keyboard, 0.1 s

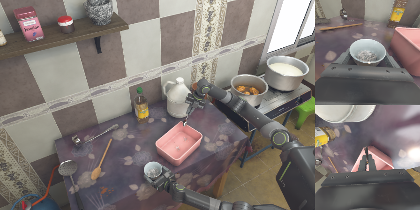R 162 1002 1046, -35 94 -3, 92 34 -17, 6. L -56 1126 711, -60 27 75, 78 0 63, 95. Camera 1165, -2 67 75, 100 3 0

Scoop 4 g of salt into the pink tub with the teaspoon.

R> d3 r12 w20 i3 q2 x1 L> a1 r1 s1 q2 x8
